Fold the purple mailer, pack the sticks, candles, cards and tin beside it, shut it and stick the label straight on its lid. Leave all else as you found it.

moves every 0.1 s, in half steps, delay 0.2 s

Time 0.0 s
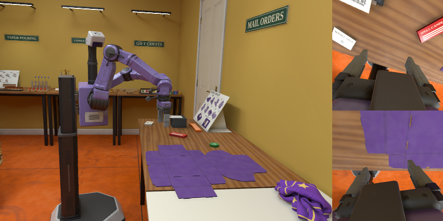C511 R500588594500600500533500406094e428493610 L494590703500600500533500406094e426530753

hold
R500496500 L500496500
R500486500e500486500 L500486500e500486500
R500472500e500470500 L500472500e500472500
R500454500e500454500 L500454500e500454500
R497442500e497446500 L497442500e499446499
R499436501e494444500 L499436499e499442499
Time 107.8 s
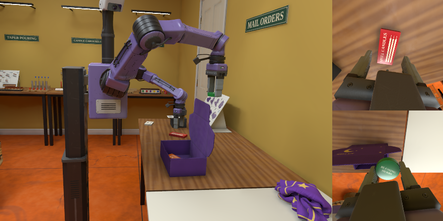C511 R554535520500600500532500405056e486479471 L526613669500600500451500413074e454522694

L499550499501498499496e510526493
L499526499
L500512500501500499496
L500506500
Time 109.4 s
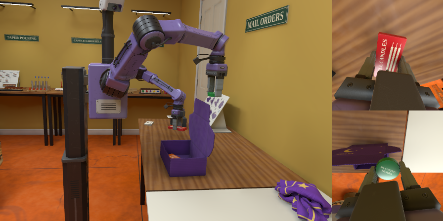C511 R554535520500600500532500405056e486479471 L523611658500600500443500417054e455521694

L462454350500532500500e550472462
L464458348500532500500
L465460347499532501500
L472462345499532501500e571472427
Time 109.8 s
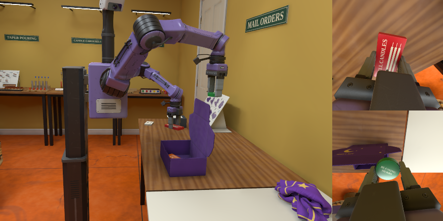C511 R554536520500600500532500405056e486478471 L516603633500600500428501430054e460516689

L478466345499530501500e575478414
L485472343500530500500e576488404
L492476342499530499500e573488393
L502482340499530499500e570498382
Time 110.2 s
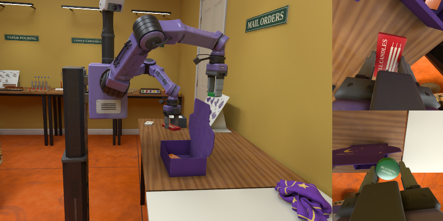C511 R554536520500600500532500405056e486479471 L511596607500600501417500445054e472511678

L510488340497530500500e562508375
L522496342497530500500e556524366
L531504343497530500500e546534363
L544512347499528499500e536546356
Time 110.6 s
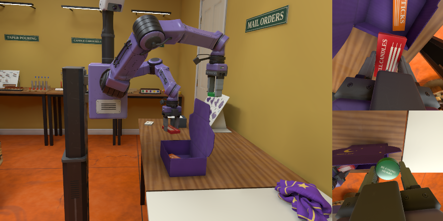C511 R554536520500600500532500405056e486479471 L511594581500600501408500460054e484510658

L553518355499526499500
L551520384499522499500
L541516415499516499500
L525510455
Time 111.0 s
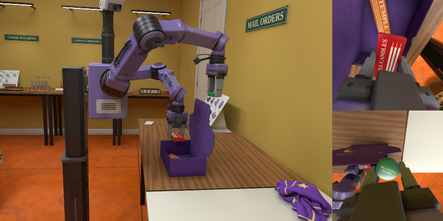C511 R554536520500600500532500405056e486479471 L518596555499600501403499476054e491517634

L514506483497504497500
L507502498
L503500503499500499500
hold
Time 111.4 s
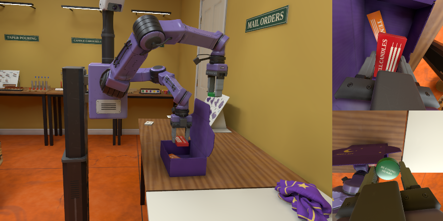C511 R554536520500600500532500405056e486479471 L522598546500600500402500481054e490521621

L501504501
L509530503e501524496
Re500500500 L514558505e501542490
L514582505e501558484
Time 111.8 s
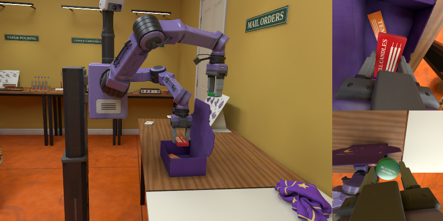C511 R554536520500600500532500405056e486479471 L522598547500600500402500481054e490521622

L510588504
L501588501
L500578500
L499560501
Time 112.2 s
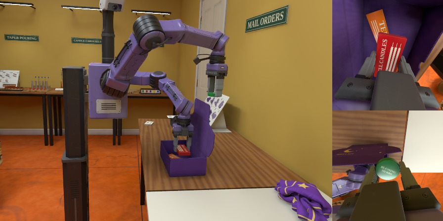C511 R554536520500600500532500405056e486478471 L524611547500600500402500481054e490529620

L500540500
L500522500
hold
L499502501
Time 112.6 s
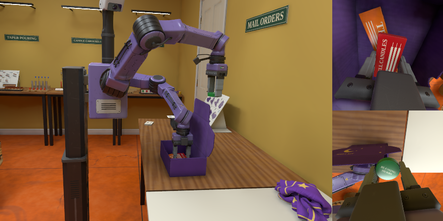C511 R554536520500600500532500405056e486478471 L524621547500600500402500481054e490535618

hold
hold
L500498500501500501521
L499490499
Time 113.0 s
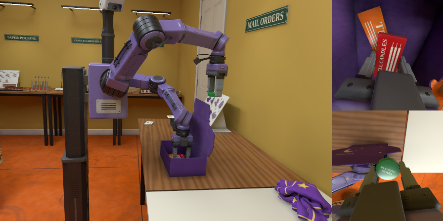C511 R554536520500600500532500405056e486478471 L524622547500600500402500481054e489536617

L493446496e505474510
L486398500e508440529
Re499498501 L475370523e510418556
L464376554500502500500e507412580
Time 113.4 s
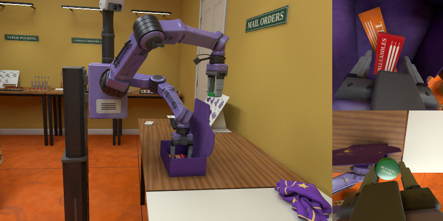C511 R554536520500600500532500405056e486478471 L524618547499600500402500481075e490535617

L454406594500504500500e498422616
L451434626500506500500e488436636
L448456646501508501500e474450651
L449466655501508501507e460460651
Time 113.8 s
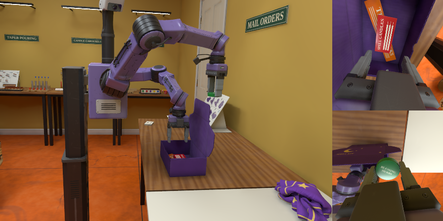C511 R554536520500600500532500405056e486478471 L518598556501600500402501483075e491521630

L449474657501508501500e447472648
L452480657501508501500e431480649
L453486659501508501500e419490643
L454492660503508503500e406498636
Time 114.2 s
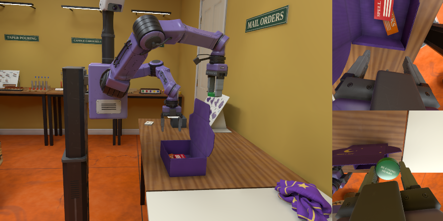C511 R554536520500600500532500405056e486478471 L510592582501600500401501487082e486513655

L456498661503508503500e391506631
L456504661502508504500e378516622
L457508660501508501500e366524611
L459512661501508501500e356530595
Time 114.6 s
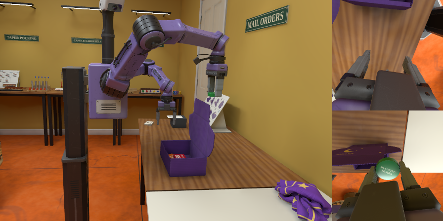C511 R554536520500600500532500405056e486478471 L503591609501600500400501492082e471513679

L459516661501508501500e350534579
L460520660501508501500e346538562
L460522660501508501500e345540546
L462524661501508501500e352542529
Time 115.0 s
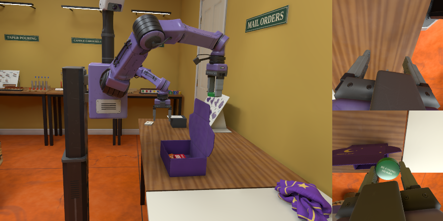C511 R554536520500600500532500405056e486478471 L497593636500600500400500496082e448517697

L462526661501508501500
L462528661501508501500
L463528660501508501500
L462528661501510501500
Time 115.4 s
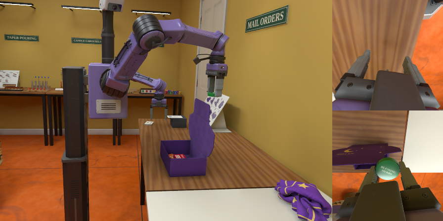C511 R554535520500600500532500405056e486478471 L491596662500600500400500501082e422524703

L462528661501510501500
L459528661503508500500
L459526658503508500500
L457524660503508500500
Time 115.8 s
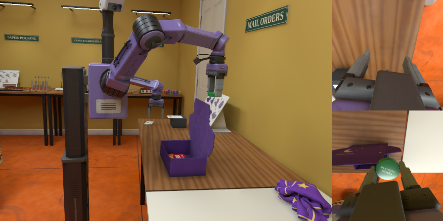C511 R554536520500600500532500405056e486478471 L485601689500600500400500507082e405529702

L457520660501508501500
L456518661501508501500
L454514660501508501500
L454510654503508500500
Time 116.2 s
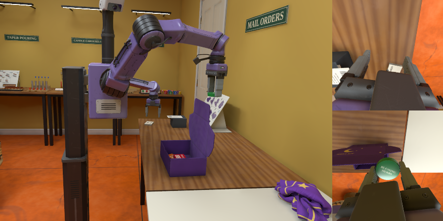C511 R554535520500600500532500405056e486478471 L479605716500600500401500511082e399531701

L460504627501508499500
L469502594
L482500554
hold
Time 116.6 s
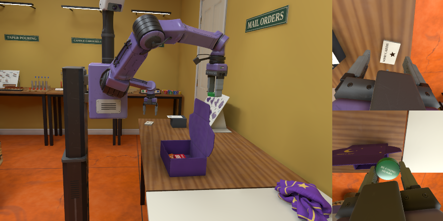C511 R554535520500600500532500405056e486478471 L472606740500600500401500516082e400531701

L497500509
hold
hold
L499534499
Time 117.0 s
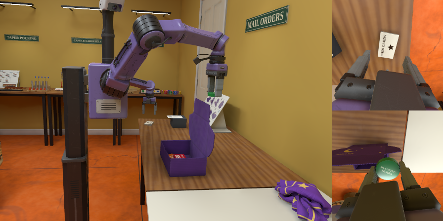C511 R554536520500600500532500405056e486478471 L471606745500600500401500517082e402530701

L497566497500498500496
L497594497
L499596499501498501496
L499578501
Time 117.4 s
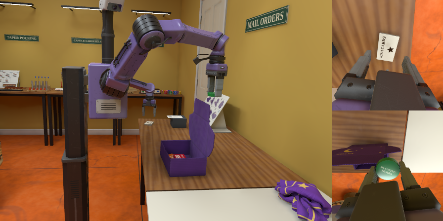C511 R554535520500600500532500405056e486478471 L471613744500600500401500516078e403530702

L497552500500500500496
L500528500
L499514499501500499496
hold
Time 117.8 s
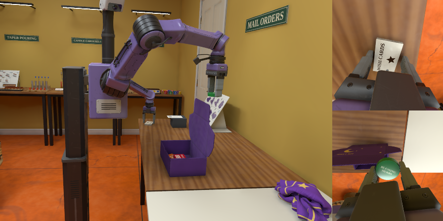C511 R554536520500600500532500405056e486478471 L470625745499600500401499515070e409530703

L500502500500500500496
hold
L500498500500500500496
L500498500500500500500
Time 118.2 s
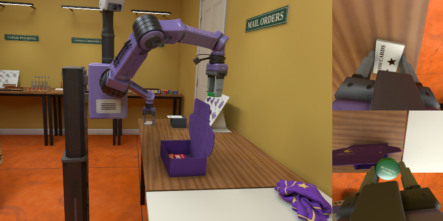C511 R554535520500600500532500405056e486478471 L470627744500600500401500516062e410530703

L500490497500500500496
L503452491
L508412474499500499496
L519410436499498499505
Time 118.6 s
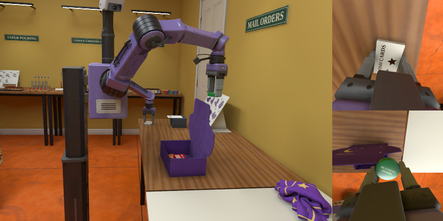C511 R554536520500600500532500405056e486478471 L470626744500600500401500516057e410530703

L528434394500496500500
L535466363
L539478350500496500500
L540484346499496501500
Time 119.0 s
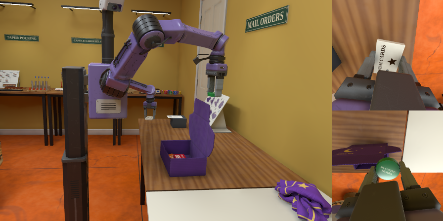C511 R554535520500600500532500405056e486478471 L473613733500600500401500514057e401531701

L540484346497494500500
L539484344
L537482346497494500500
L536482345
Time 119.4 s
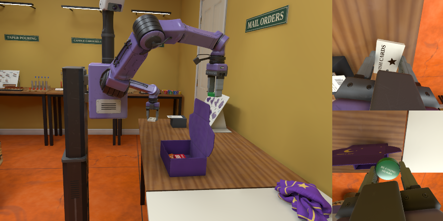C511 R554535520500600500532500405056e486478471 L480610708500600501401500512057e399532701

L536482345499494501500
L536482345500494500500
L534482346500494500500e594478511
L533480345499494499500e608480505
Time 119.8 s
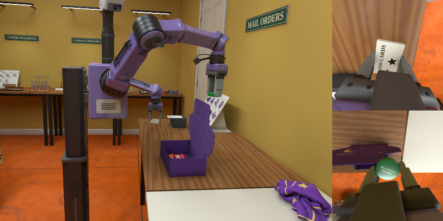C511 R554535520500600500532500405056e486478471 L486607682500600501400500509057e406529702

L533480345497494500500
L534478343497494500500
L533480345497494500500
L533480345497494500500e648466455
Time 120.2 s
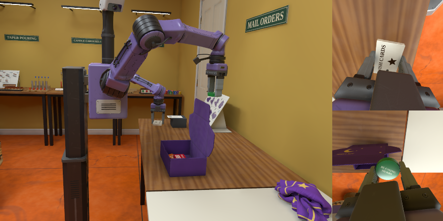C511 R554535520500600500532500405056e486478471 L491603656500600501400500505057e423525703

L533480345497492500500e647468443
Re503504497 L533478345497492500500e645472427
L533480345499492499500e638472410
L533480345500492500500e630478399
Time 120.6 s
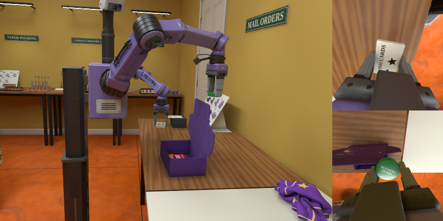C511 R554535520500600500532500405056e486478471 L497600631500600501400500501057e448519697

L534480343500492500500e619480387
L536482345497492500500e606484378
L537484346497492500500e592488372
L540486346497490500500e579494369
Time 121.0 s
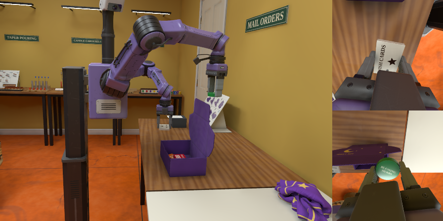C511 R554536520500600500532500405056e486479471 L502597605500600501400500496057e470515680

L540490346499490499500e568502363
L546494346499488499500e556510358
L549500348499488499500e543516357
L557506351499488499500e532528355
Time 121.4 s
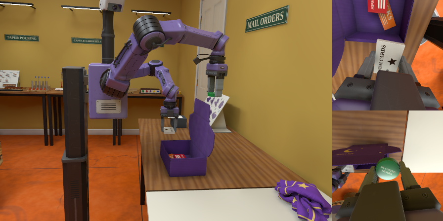C511 R554536520500600500532500405056e486479471 L509595579500600501400500491057e485513658

L560512359499488499500e519536356
L554516384497490497500
L541514415497492497500
L522508453
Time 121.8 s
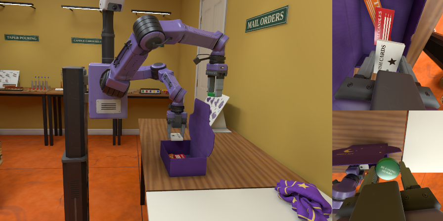C511 R554536520500600500532500405056e486479471 L518596555499600501401500484057e491517633

L511504480
hold
hold
hold
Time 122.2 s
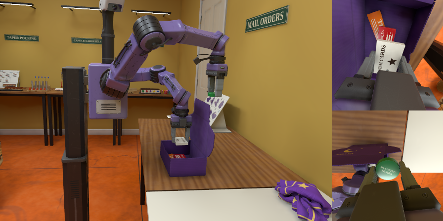C511 R554536520500600500532500405056e486479471 L522597547500600500402501482057e490521622

hold
hold
L507524501
L514548502500500503500
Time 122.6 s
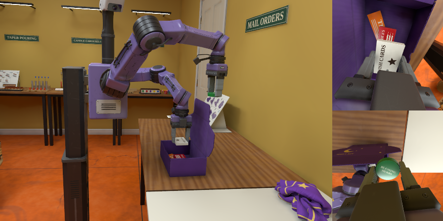C511 R554536520500600500532500405056e486479471 L522598547501600500402501481057e490521622

L516570504e501548487
L510576504e498548490
L503572500e497544492
L499566501e497540492
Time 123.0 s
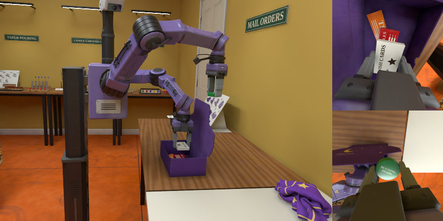C511 R554536520500600500532500405056e486479471 L524605547499600500402499482057e490525620

L499550499
L499536501
L500520500
hold
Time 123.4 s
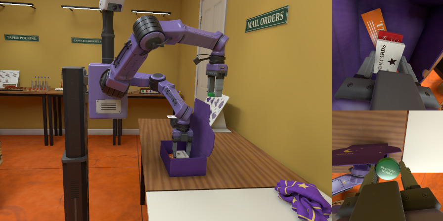C511 R554536520500600500532500405056e486479471 L524616547499600500402499481057e490532618

hold
hold
L500500500500500500521
hold
hold
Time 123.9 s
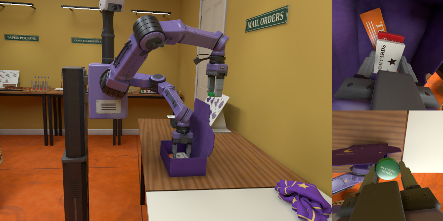C511 R554536520500600500532500405056e486479471 L524618547499600500402499481057e490534618

hold
L497492500
L494452500
L489410503e508444524
L475386521e506422549
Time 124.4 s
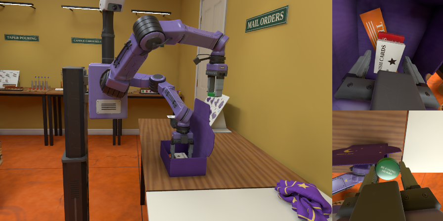C511 R554536520500600500532500405056e486479471 L524618547499600500402499481078e490534618

R493498507 L460392545e504422572
R467498538500502500500 L450418580e498428602
R437496573e490484510 L450442606e490440619
R411506598500504500500e499494504 L449466628e480454629
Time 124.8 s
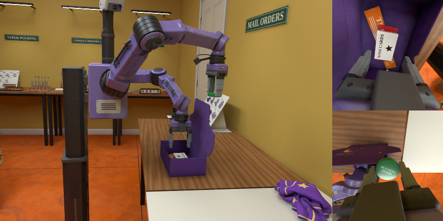C511 R554536520500600500532500405056e486479471 L520602550500600500402500481078e491523624

R400520604500504500500e514512497 L451484635e472468633
R400546593500506500500e521520495 L454504637e463482630
R405570578501506501500e523516502 L458520636e458496625
R416596561501506501500e521512506 L462532634e449506619
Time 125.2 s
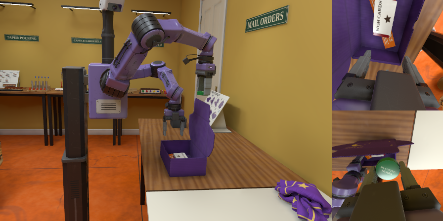C511 R542536534500600499530499405056e486478472 L512594569500600500402500482078e489514645

R427612546501506501500e524512512 L466538630e444514612
R439628530501506501500e530518512 L471534610e449514589
R452636516501508501500e536522512 L479526581e458512565
R466642504e542528514 L487514546
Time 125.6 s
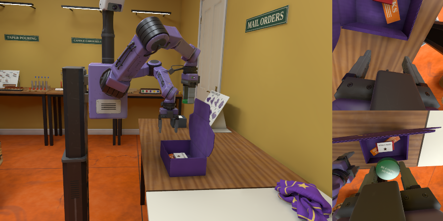C511 R527551546500600499527499404056e490480473 L506598591500600500402500482078e481514666

R477644495503506500500e545526525
R491646492501506499500e551530534
R503640491501508499500e554534539
R510616495e549536535
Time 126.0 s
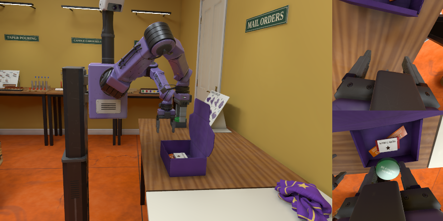C511 R520574548500600500523500403056e496484476 L504602602500600500402499481078e476516674

R514584497500506500500e538532527
R511548500
hold
R501506499501500499500
